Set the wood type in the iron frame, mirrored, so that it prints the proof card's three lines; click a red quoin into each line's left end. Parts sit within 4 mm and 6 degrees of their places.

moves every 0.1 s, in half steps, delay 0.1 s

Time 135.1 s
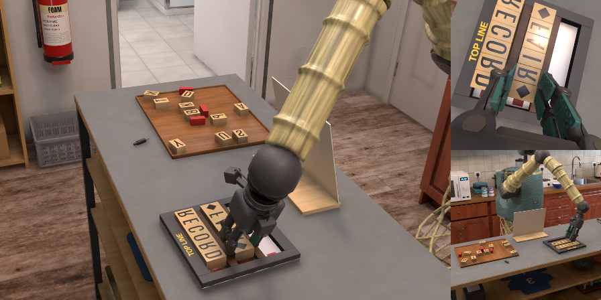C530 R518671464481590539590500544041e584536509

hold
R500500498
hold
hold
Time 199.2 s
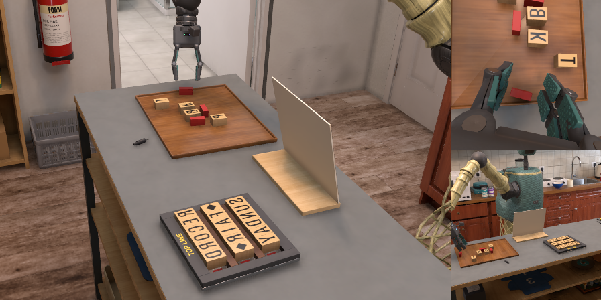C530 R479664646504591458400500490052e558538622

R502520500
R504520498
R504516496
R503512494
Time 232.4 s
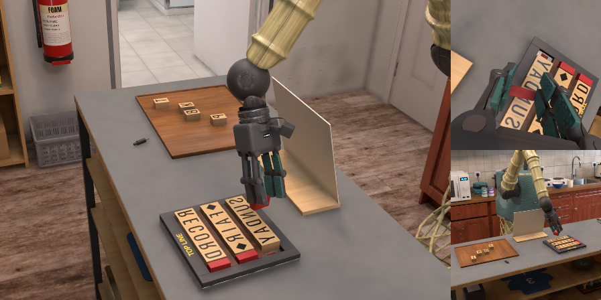C530 R532660483519590461422490438041e587513539

R523514407498524502500e529512443
R516516434498516502500
R508514461498512502500
R502506484
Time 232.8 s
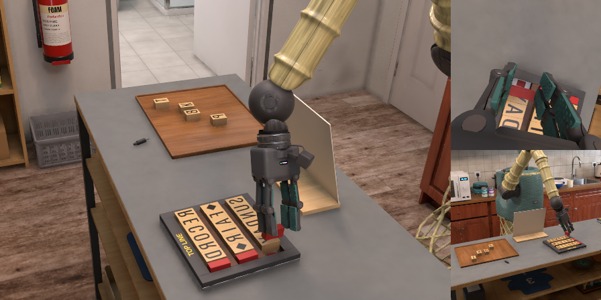C530 R537662463511590458412489453041e593516527

R502502496
hold
R500500498
hold
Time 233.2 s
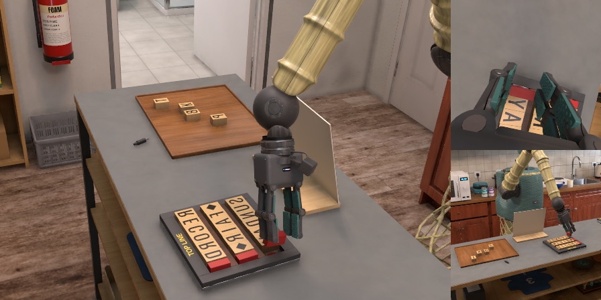C530 R537664461509590457411488456041e593516526

hold
hold
R500500502
hold
hold
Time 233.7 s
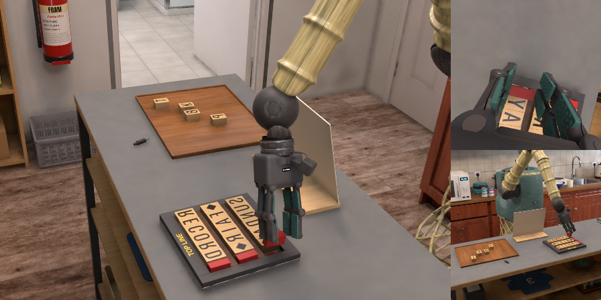C530 R537664461509590457411488456041e593516526

hold
R500502498
R500506500
R500510500
R500510500
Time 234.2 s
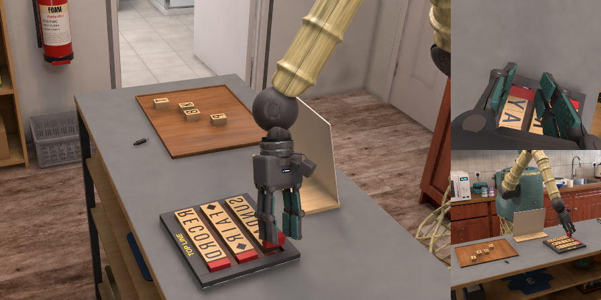C530 R537665461509590457411488456041e593517526

R500510500
R500510500
R500510502
R502510502
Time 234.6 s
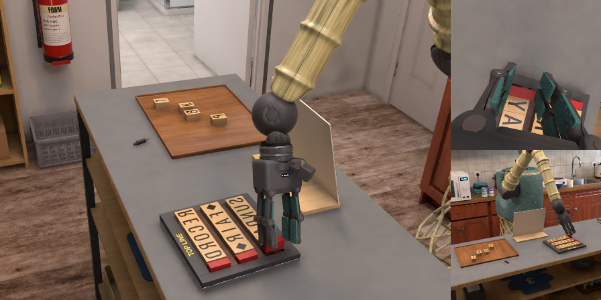C530 R537667461509590457411488456041e591518526

R504506502
R506502501
R502504500503500494500
R498506498507500487500
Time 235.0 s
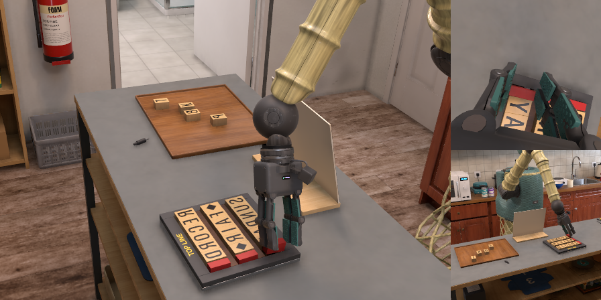C530 R537668461509590457411488456041e589519526

R496510496507500487500
R496510496505500489500
R498508498503500492500
R498506500
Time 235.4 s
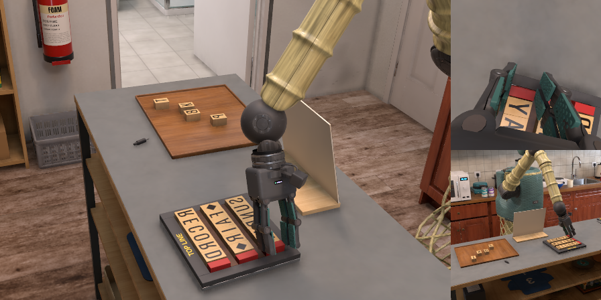C530 R536670460518591462411499455041e590522520

R500504500500500498510
R500500500500500500504
hold
hold
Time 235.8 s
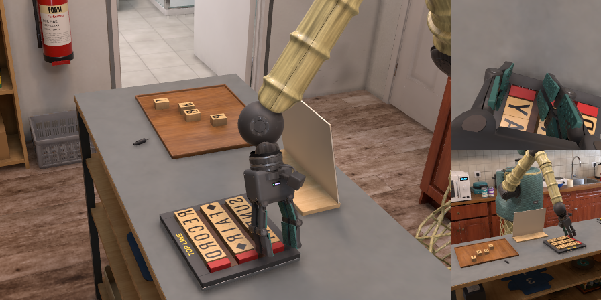C530 R536671460519590462411500455045e589524520

R500500500
hold
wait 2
R504488496500498500500
R503476492
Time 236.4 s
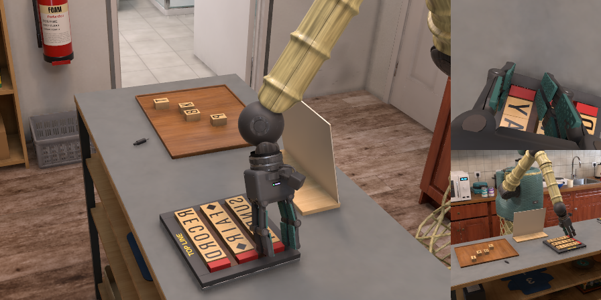C530 R536671460519590462411500455045e589524520

R503478494
hold
R500498500
R500498500500500500469
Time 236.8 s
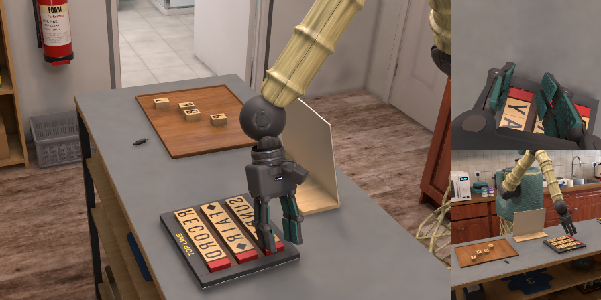C530 R537667459519591462411500455045e591522520

hold
hold
hold
R500502500
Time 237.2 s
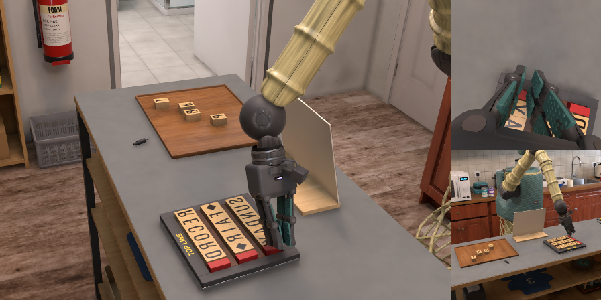C530 R537667459519591462411500455014e591522520

R500508500
R500512500
R500514500e497510490
R500514500e497508490
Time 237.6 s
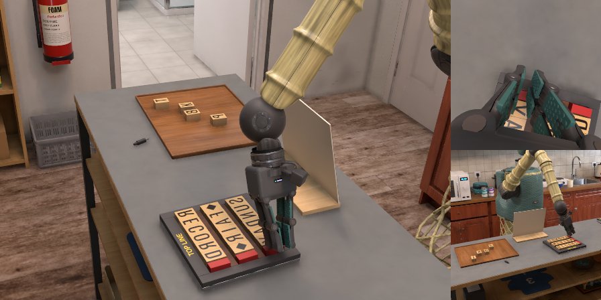C530 R536669459519591462411500454014e590523519

R502514500e493508495
R502518500e490510497
R502522500e488512497
R502524500e486514497
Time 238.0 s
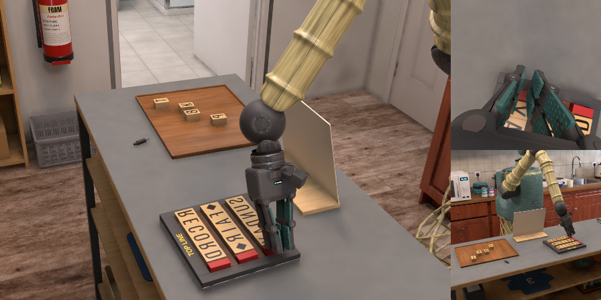C530 R536669459519591462411499455014e590523518

R502524500e486514497
Re486512499
hold
hold
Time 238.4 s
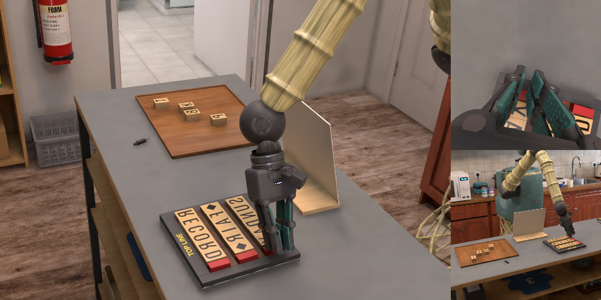C530 R536670459519591462411499455013e591523518

R502502500
R502478500
R506444499
R514416499500498500540
R524406498500498500540
